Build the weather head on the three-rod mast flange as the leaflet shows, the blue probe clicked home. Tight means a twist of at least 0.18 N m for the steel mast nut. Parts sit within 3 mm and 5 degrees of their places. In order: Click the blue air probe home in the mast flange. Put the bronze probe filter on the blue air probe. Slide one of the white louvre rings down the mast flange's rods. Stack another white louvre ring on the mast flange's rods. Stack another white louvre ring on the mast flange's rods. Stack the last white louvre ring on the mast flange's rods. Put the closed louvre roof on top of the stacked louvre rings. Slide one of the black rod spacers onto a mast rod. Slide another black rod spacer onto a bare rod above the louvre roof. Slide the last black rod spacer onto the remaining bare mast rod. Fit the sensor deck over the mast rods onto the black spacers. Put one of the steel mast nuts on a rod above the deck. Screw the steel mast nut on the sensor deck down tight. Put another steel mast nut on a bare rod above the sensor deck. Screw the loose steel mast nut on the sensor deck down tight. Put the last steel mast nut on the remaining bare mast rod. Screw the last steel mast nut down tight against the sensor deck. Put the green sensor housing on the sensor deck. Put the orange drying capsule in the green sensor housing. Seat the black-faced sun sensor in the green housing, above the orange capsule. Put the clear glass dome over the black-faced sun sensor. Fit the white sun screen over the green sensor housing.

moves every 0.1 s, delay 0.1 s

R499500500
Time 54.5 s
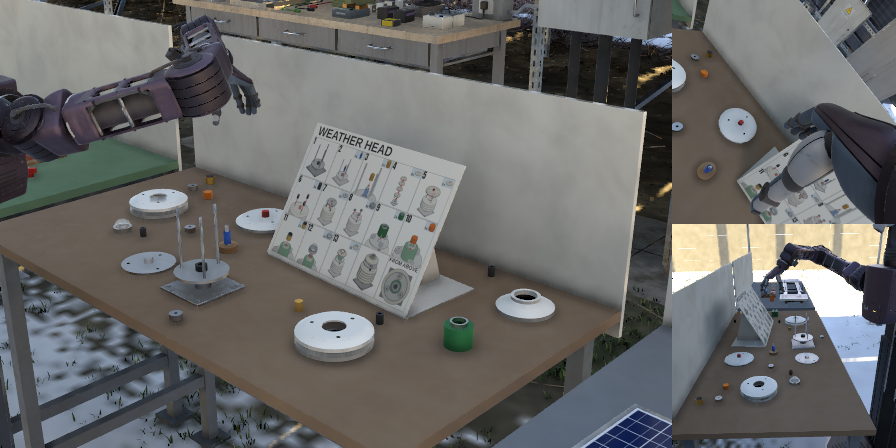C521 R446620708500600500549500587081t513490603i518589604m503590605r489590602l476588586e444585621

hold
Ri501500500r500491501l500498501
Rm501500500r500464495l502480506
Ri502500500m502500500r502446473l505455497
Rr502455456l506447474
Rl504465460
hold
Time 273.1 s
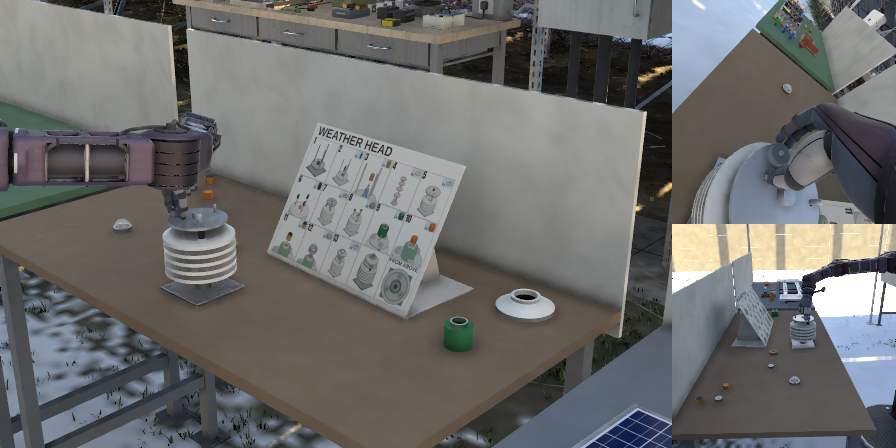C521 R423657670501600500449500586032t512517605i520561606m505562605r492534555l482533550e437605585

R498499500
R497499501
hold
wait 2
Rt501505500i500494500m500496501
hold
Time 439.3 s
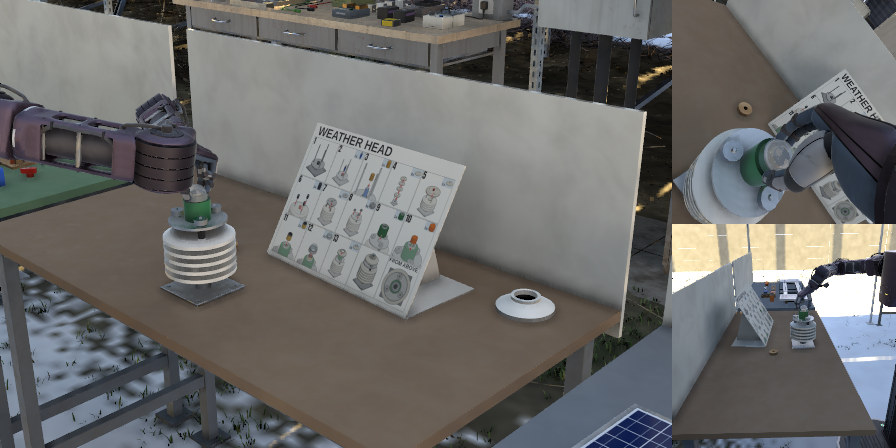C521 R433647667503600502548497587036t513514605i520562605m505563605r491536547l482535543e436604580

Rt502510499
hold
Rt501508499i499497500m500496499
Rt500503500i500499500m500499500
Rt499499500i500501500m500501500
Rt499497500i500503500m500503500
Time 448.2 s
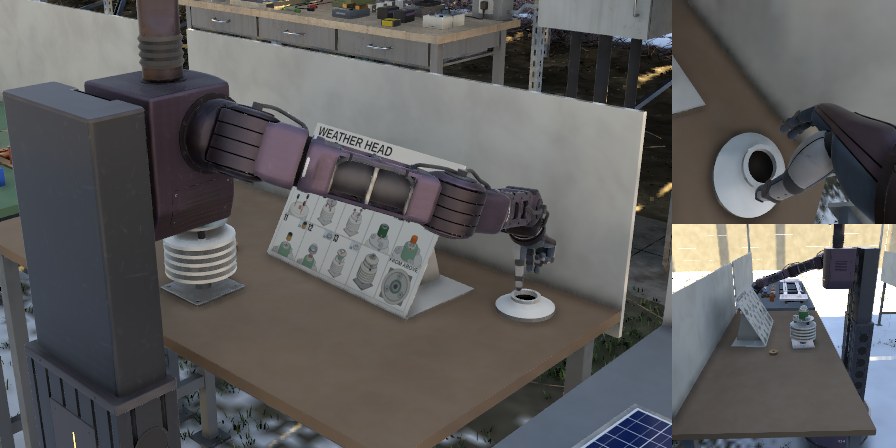C521 R588681643502600503549497587068t512499605i520580605m505580605r491534556l482533550e542618568

R499522500
R499518500500500500500
R498510499
R499502499
hold
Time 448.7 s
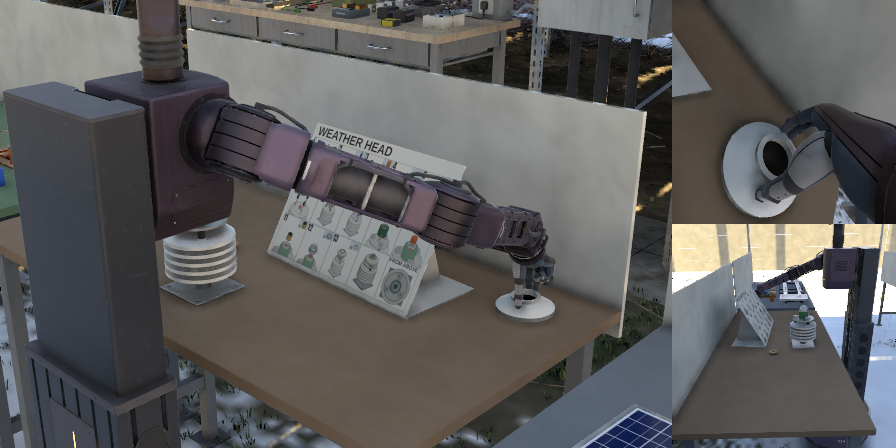C521 R588690643501600503548497587068t512499605i520580605m505580605r491534556l482533550e540623571

hold
Rt500503500i500495500m500495500
hold
Rt500503500i500495500m500495500
Rt500503500i500495500m500495500
Rt500503500i500495500m500495500
Ri500495500m500495500
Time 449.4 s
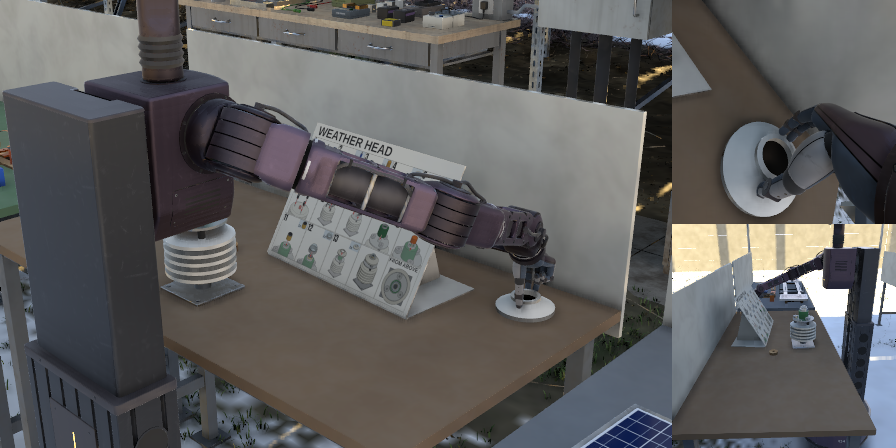C521 R588690643502600503548496587059t512502605i520574605m505574605r491534556l482533550e540623571

Rt500503500i500495500m500495500
Rt500503500i500495500m500495500
Ri499500500m500495500
Rt500501500i500499500m500499500
Rt500506500i500498500m500498499r500500499l500500499
Rt501512500i500494500m500496499r500500497l500500498
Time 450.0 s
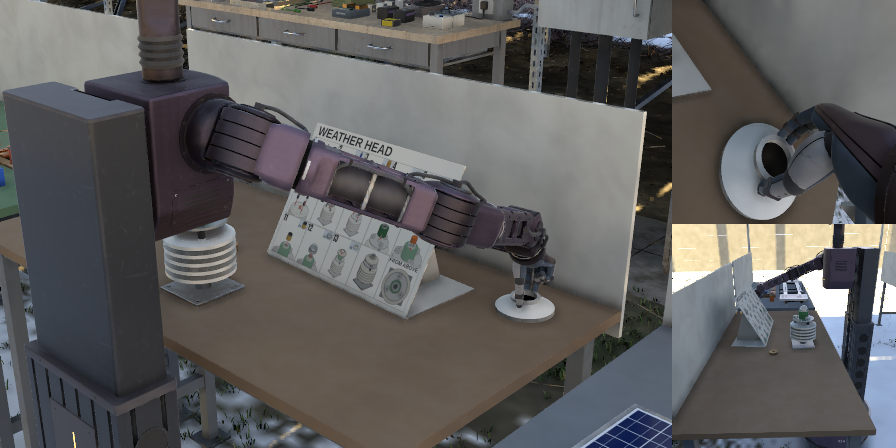C521 R588690643502600503548496587052t513504605i520569605m505568606r491534556l482533550e540623571

Rt501513500m500495499l501500498
R498493500i499493499m500493498l501500498
R498487500t500512499r500500498l501501498
R499485500m500493499r500500498l500500498
R499486500r500500498l500500498
R498491500
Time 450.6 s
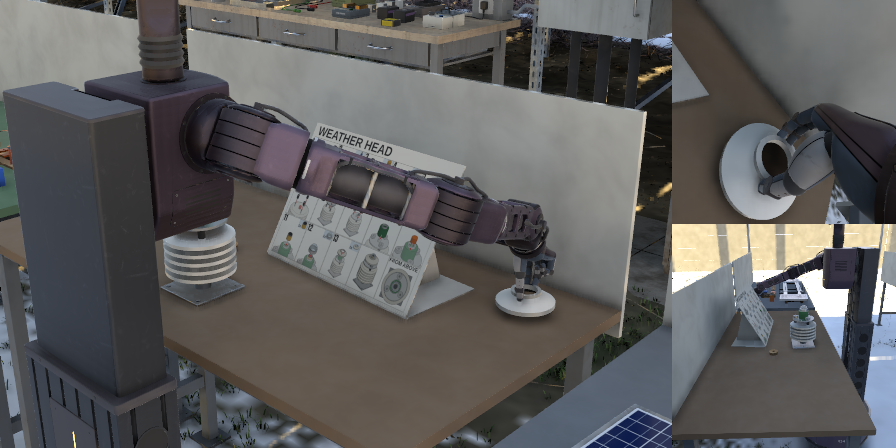C521 R588686643502600503548496587049t512505605i520567605m505567605r492534552l482534546e541621569

Rm500494499r500500498l500500498
hold
R499499500
R499497500t501513500r500501498l500501499
R499486500
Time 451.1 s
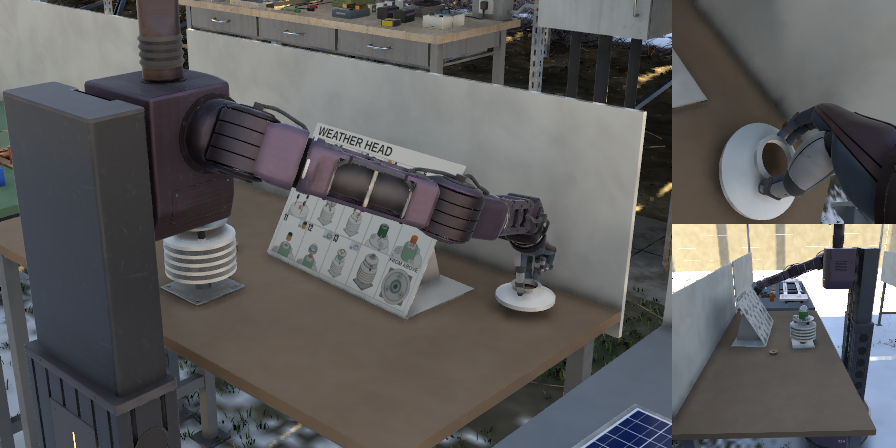C521 R588684643501600503548496587049t512505604i520567605m505567605r492533550l482533544e541620569

R499472500
R498457501
R498448500e507474489
R498443500r500501499l500501499
R498442500
